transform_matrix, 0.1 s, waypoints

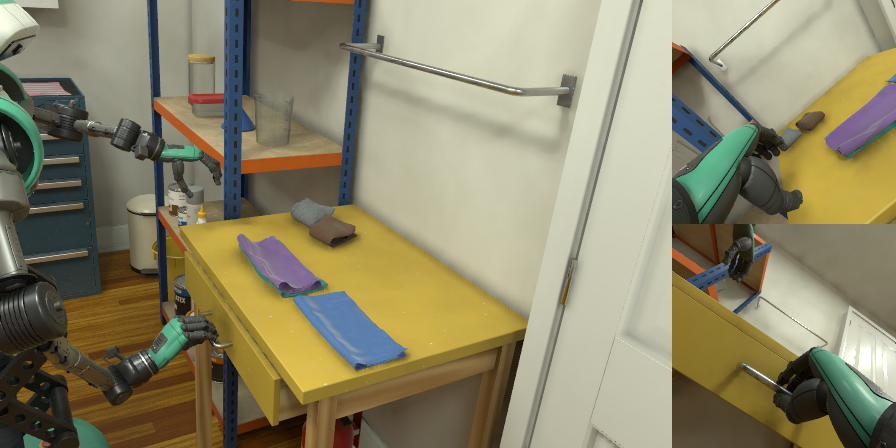R 421 -233 765, 95 13 -27, 27 5 96, 0, tips 16 38 123, 22 55 125, 3 52 125, -12 53 122, -27 55 109. L 502 56 1005, 42 -6 -90, -89 14 -43, 60, tips 15 -9 125, 21 -84 126, 4 -84 125, -12 -85 122, -28 -86 109. Base. Camera 73 -1345 1515, 47 80 -38, 87 -48 7
right matrix: -0.139 0.265 0.954 0.421 0.990 0.048 0.131 -0.233 -0.011 0.963 -0.269 0.765; gripper: 0.000; thumb: 0.016 0.038 0.123; index: 0.022 0.055 0.125; middle: 0.003 0.052 0.125; ring: -0.012 0.053 0.122; little: -0.027 0.055 0.109
left matrix: -0.151 -0.894 0.422 0.502 -0.989 0.136 -0.064 0.056 0.000 -0.427 -0.904 1.005; gripper: 0.060; thumb: 0.015 -0.009 0.125; index: 0.021 -0.084 0.126; middle: 0.004 -0.084 0.125; ring: -0.012 -0.085 0.122; little: -0.028 -0.086 0.109
base: 0.000 0.000 0.000

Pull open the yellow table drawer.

right matrix: -0.143 0.264 0.954 0.402 0.990 0.039 0.138 -0.232 -0.001 0.964 -0.267 0.766; thumb: 0.020 0.073 0.104; index: 0.019 0.035 0.115; middle: 0.004 0.043 0.119; ring: -0.012 0.048 0.119; little: -0.028 0.051 0.108
left matrix: -0.147 -0.897 0.417 0.500 -0.989 0.133 -0.061 0.056 -0.001 -0.422 -0.907 1.006; gripper: 0.059; thumb: 0.015 -0.010 0.124
base: 0.000 -0.001 0.000
